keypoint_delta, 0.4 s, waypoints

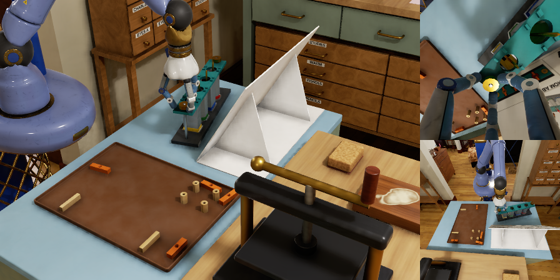R -96 733 1258, 0 100 0, 99 0 -12, 35, tips 0 -27 147, 20 12 146, -18 18 146. Base. Camera 1660, -2 56 83, 100 3 0

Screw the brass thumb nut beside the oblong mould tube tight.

R500500500523500500476500500t500510497i493495497m506489497
